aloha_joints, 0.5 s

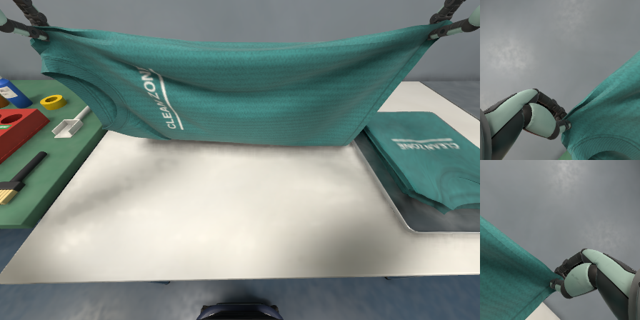R joints 69 82 1 120 84 -96 74, 585 -312 308, 61 0 -79, 79 0 61, 0, tips 15 36 103, 19 46 106, 5 44 104. L joints 69 83 0 121 85 -97 75, 581 309 309, 61 0 -79, -79 0 -61, 1, tips 15 -33 104, 19 -47 105, 5 -46 105. Torso joints 92. Base. Head 0 30. Camera 266 0 376, 63 0 -77, 0 -100 0
[1.210, 1.445, 0.008, 2.108, 1.479, -1.688, 1.303, 0.01, 0.015, -0.033, 0.104, 0.019, -0.047, 0.105, 0.005, -0.046, 0.105, 1.204, 1.433, 0.011, 2.094, 1.465, -1.679, 1.284, 0.00, 0.015, 0.036, 0.103, 0.019, 0.046, 0.106, 0.005, 0.044, 0.104, 0.092, 0.000, 0.000, 0.000, -0.002, 0.524]

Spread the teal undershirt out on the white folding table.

[1.297, 1.363, -0.089, 2.003, 1.394, -1.657, 1.227, 0.00, 0.017, -0.062, 0.088, 0.016, -0.026, 0.095, 0.004, -0.036, 0.100, 1.292, 1.352, -0.086, 1.989, 1.380, -1.646, 1.209, 0.00, 0.017, 0.063, 0.088, 0.016, 0.026, 0.095, 0.004, 0.035, 0.099, 0.092, -0.034, 0.000, 0.002, -0.003, 0.525]
